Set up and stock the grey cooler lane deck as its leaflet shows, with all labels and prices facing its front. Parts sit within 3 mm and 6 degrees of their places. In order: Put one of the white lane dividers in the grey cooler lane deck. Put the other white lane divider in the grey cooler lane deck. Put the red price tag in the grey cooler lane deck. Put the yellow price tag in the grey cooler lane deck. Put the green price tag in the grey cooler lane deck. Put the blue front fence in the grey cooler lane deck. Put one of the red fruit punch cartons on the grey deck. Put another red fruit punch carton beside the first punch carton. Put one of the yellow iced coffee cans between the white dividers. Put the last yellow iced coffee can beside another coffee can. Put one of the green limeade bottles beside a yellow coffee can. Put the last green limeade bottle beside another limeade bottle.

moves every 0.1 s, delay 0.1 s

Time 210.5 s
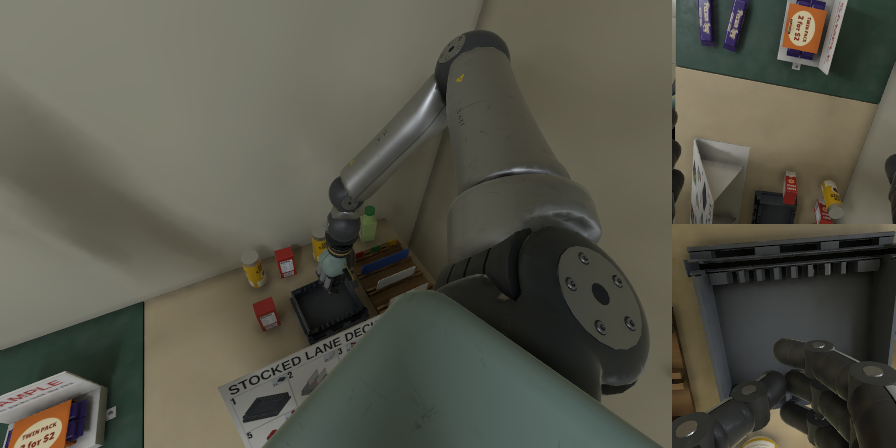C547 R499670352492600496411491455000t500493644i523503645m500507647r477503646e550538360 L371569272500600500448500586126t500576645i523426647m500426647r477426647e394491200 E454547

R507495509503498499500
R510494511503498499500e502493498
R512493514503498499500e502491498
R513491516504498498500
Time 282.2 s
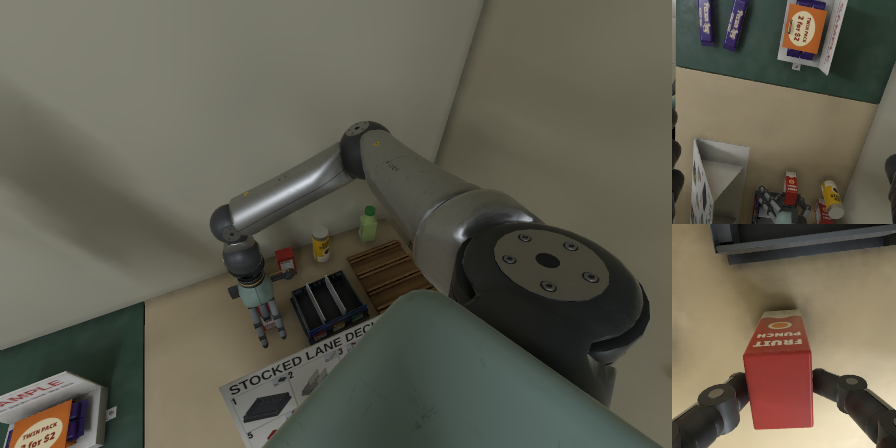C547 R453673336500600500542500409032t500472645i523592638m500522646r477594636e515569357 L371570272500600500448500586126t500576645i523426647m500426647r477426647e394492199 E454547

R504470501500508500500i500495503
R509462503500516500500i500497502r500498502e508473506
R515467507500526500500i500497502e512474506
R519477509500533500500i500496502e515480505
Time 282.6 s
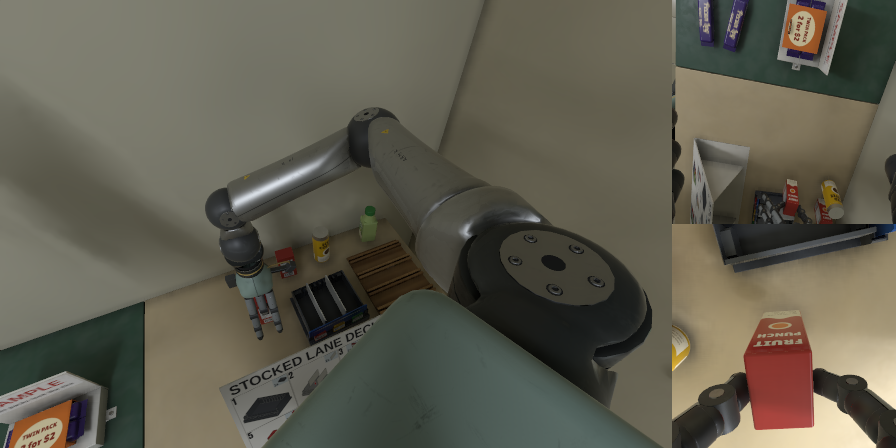C547 R455660337500600501525501403032t500473644i523588640m500523646r477589640e520560360 L371570272500600500448500586126t500576645i523426647m500426647r477426647e394491199 E454547

R521485510500536500500i500498501r500498501e517483505
R521489510500537500500e520491504 Le501501505
R521490509499538500500i500497501r500497502e521499503
R520491509499537500500r500497502e519491503
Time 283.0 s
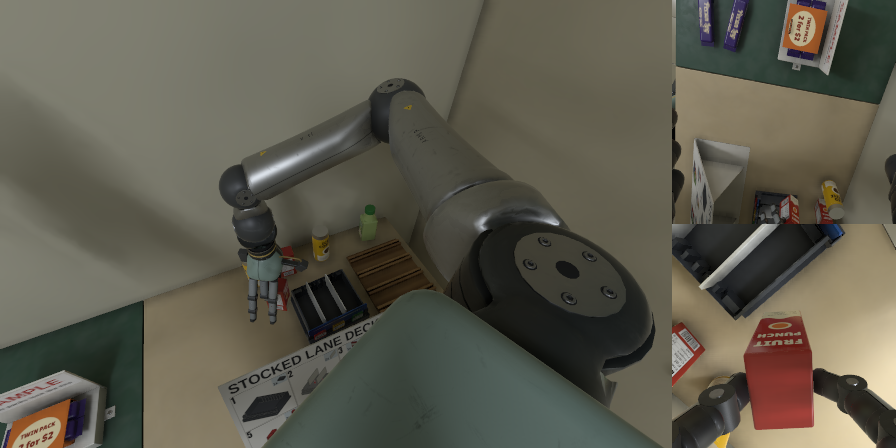C547 R464654342500600500470500405032t500473644i523585642m500523646r477587641e530555361 L371569272500600500448500586126t500576645i523426647m500426647r477426647e395491199 E454547

R520494509500535500500e518490502
R518494508500533500500i500496502r500499500e519497501
R517497506500529500500e517501501
R514499506500524500500
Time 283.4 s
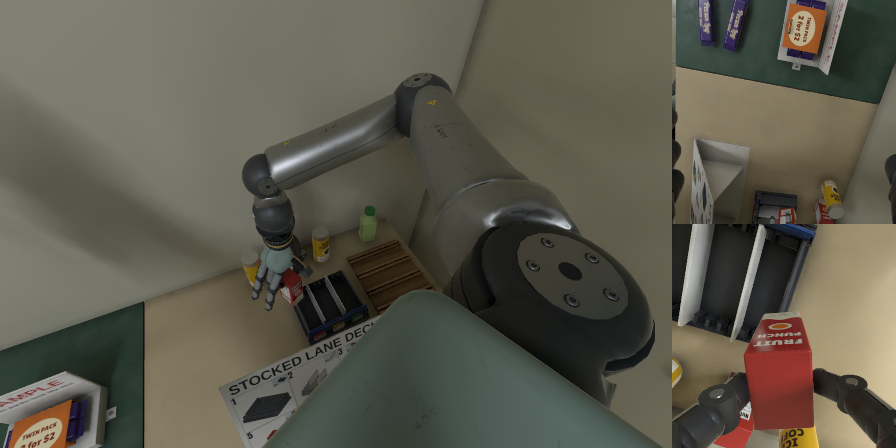C547 R472652346500600500427500432032t500473644i523581644m500523646r477584643e539553362 L371570272500600500448500586126t500576645i523426647m500426647r477426647e394491199 E454547

R510502504500518500500i500497501r500497501
R507505502500513499500
R504504501500507499500r500495502
R502501500500503500500r500495502
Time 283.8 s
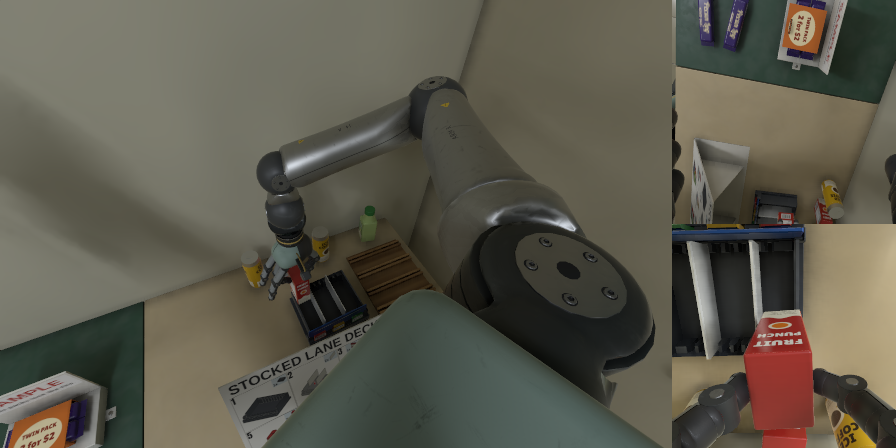C547 R476653348500600500412500452032t500473644i523577645m500523646r477582643e541554362 L371569272500600500448500586126t500576645i523426647m500426647r477426647e394491199 E454547

R501500499
hold
hold
hold
hold
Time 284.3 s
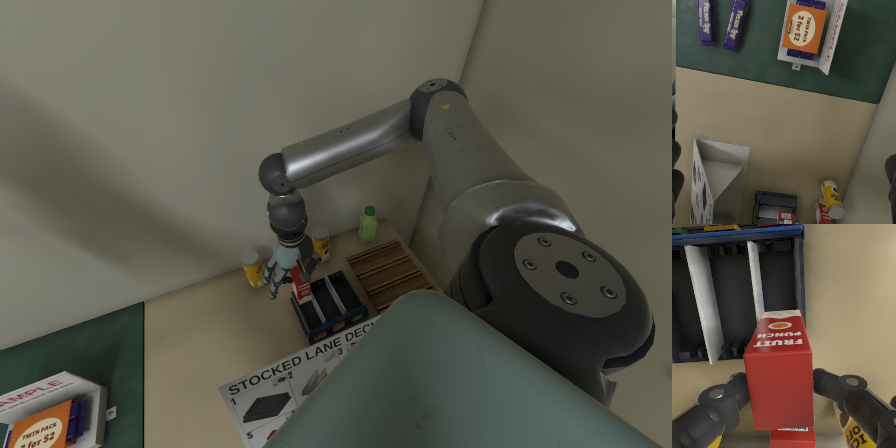C547 R476654348500600499411500454032t500473644i523577645m500523646r477578645e542554362 L371569272500600500448500586126t500576645i523426647m500426647r477426647e394491199 E454547

R501499499501501500500
hold
R501498498500500500500
hold
R500498499
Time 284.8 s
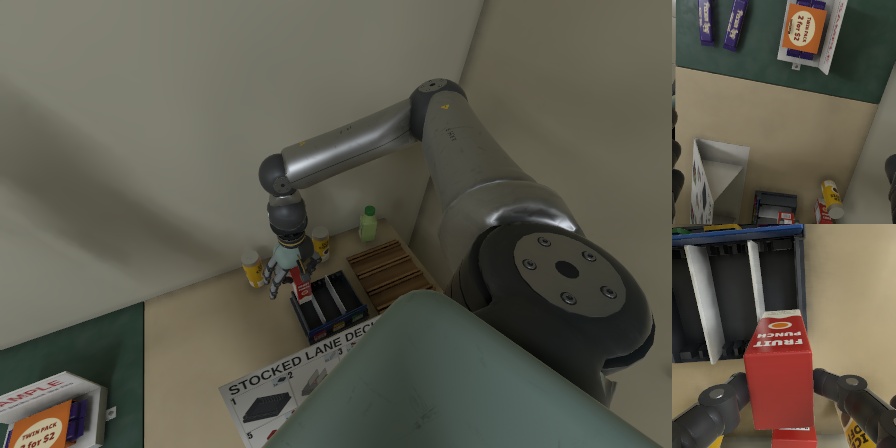C547 R477654348500600500411500455032t500473644i523577645m500523646r477578645e542554362 L371570272500600500448500586126t500576645i523426647m500426647r477426647e394491199 E454547

R500499499
R500502498
R500505498500500499500
R501506498
R501507499
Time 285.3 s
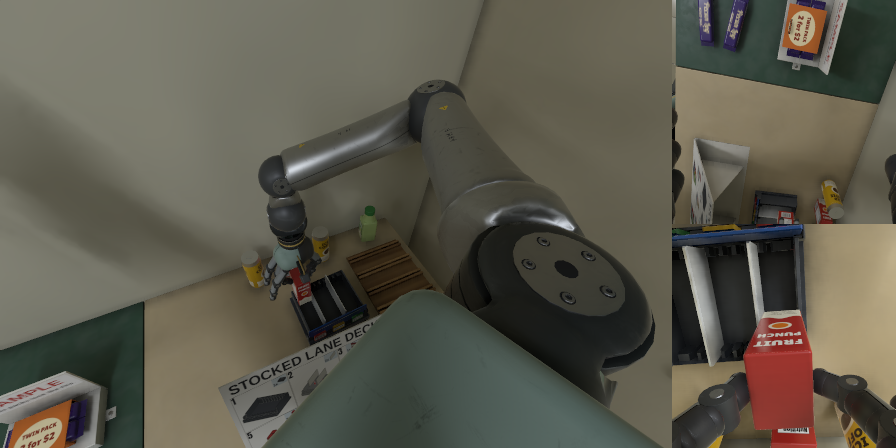C547 R476656348501600500411501455032t500473644i523577645m500523646r477578645e541556362 L371570272500600500448500586126t500576645i523426647m500426647r477426647e394491199 E454547

R502508500
R503507500
R503508500
R501510499
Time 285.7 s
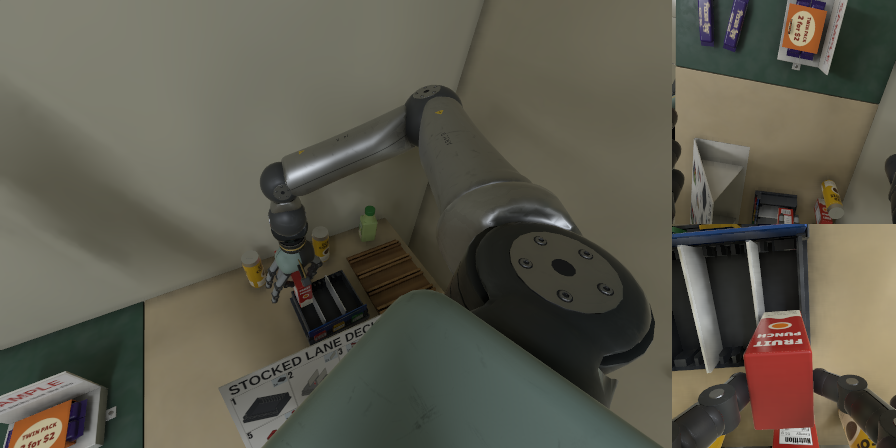C547 R477660348501600500411501455032t500473644i523577645m500523646r477578645e541557362 L371570272500600500448500586126t500576645i523426647m500426647r477426647e394491199 E454547

R500512499
R499513500
R499514499
R500513499
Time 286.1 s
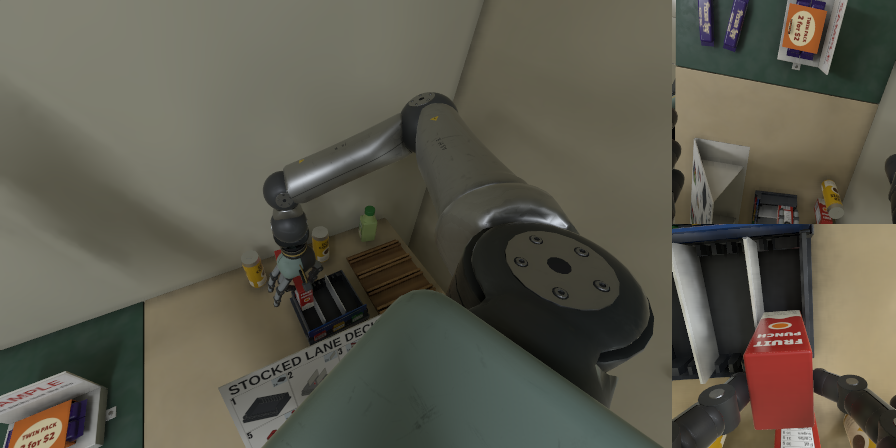C547 R477666348501600500411501455032t500473644i523577645m500523646r477578645e539561362 L371570272500600500448500586126t500576645i523426647m500426647r477426647e394491199 E454547

R501511499e496502500
R501507499
R501503499
hold
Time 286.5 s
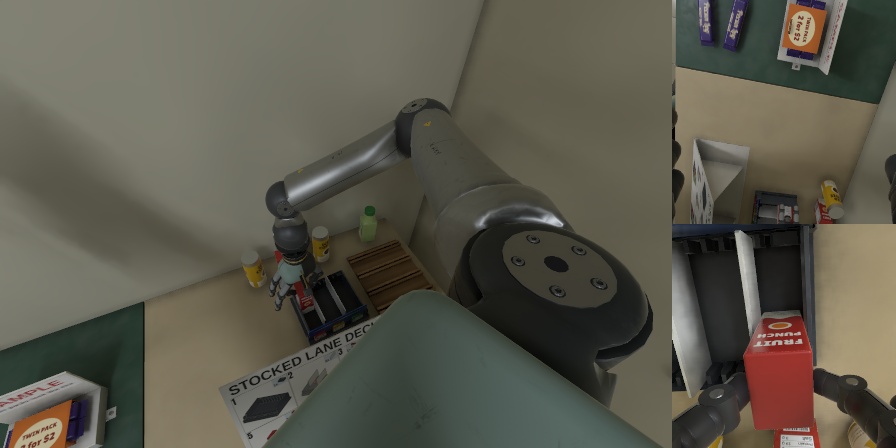C547 R477671348501600500411501455032t500473644i523577645m500523646r477578645e538562361 L371570272500600500448500586126t500576645i523426647m500426647r477426647e394491199 E454547

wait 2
Rt500511497m500483495
Rt500504499m500494499
Rt500499500m500501500
hold
Rt500499500
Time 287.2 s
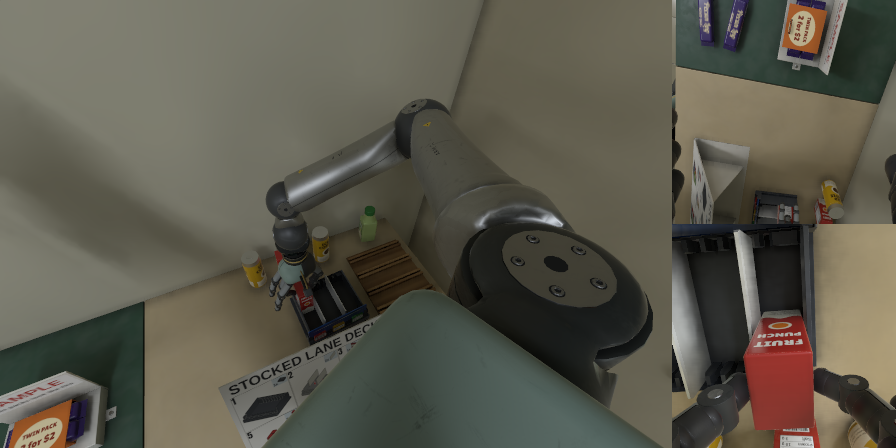C547 R477671349501600500411501455036t500471644i523577645m500525647r477578645e538562362 L371570272500600500448500586126t500576645i523426647m500426647r477426647e394491200 E454547

Rt500499500m500501500
Rt500497500m500502500
Rt500493500i500508496m500509500r500508496
Rt500489500i500514493m500511500r500514492
Rt500492500i500514492m500510500r500514492
Ri500513491r500513492
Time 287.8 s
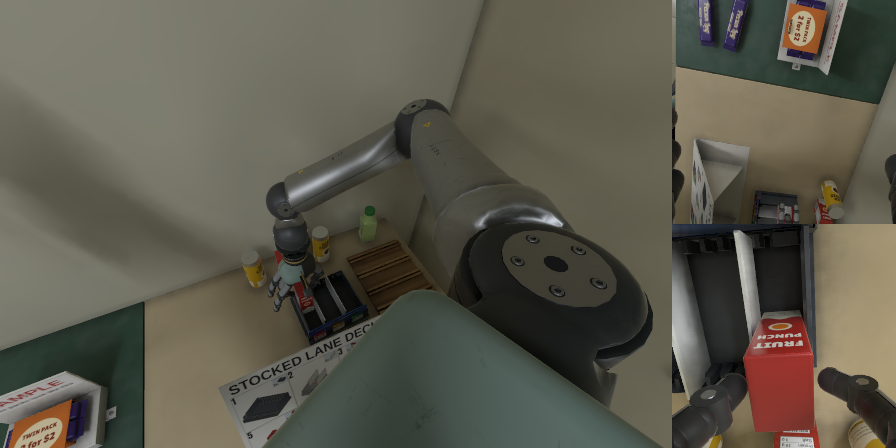C547 R477671348501600500411501455051t500464645i523587641m500533647r477586640e538562361 L371570272500600500448500586126t500576645i523426647m500426647r477426647e394491200 E454547

Rt500499500i500513491r500510494
R500498499i500509493m500501500r500508494
R500492499i500506495r500506495
R500483499i500503497
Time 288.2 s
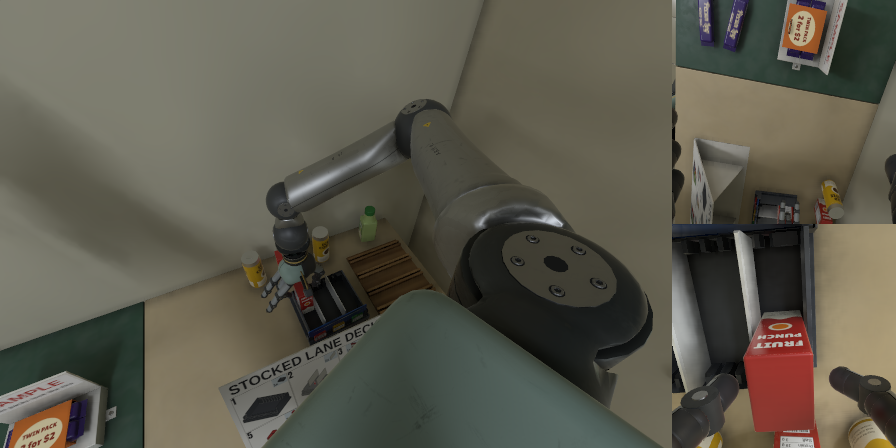C547 R477671348501600500411501455057t500462644i523599632m500537647r477599632e538562361 L371570272500600500448500586126t500576645i523426647m500426647r477426647e394491199 E454547

R498472503500494500500
R495466509500486500500
R490476520500473500500
R485489529500461500500r500504496
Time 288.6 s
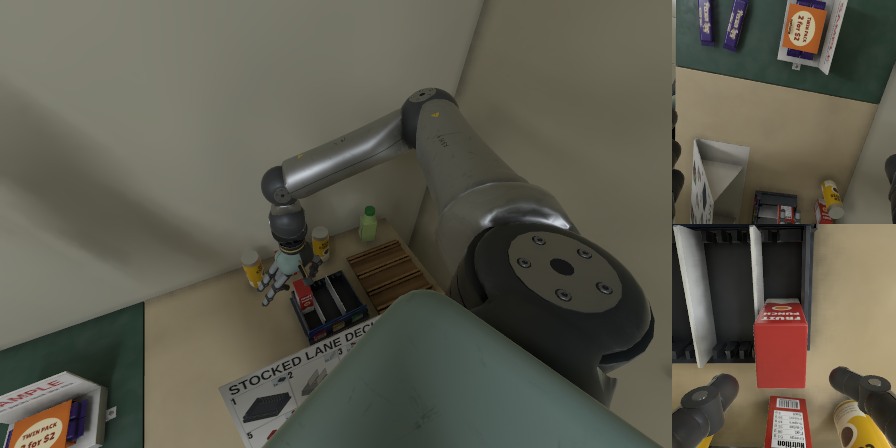C547 R476661350501600500416501446057t500462644i523602629m500537647r477599633e540557362 L371570272500600500448500586126t500576645i523426647m500426647r477426647e394491200 E454547

R482499532500456500500e479491500
R482504532500455500500
R483505532500455500500
R485506530500457500500
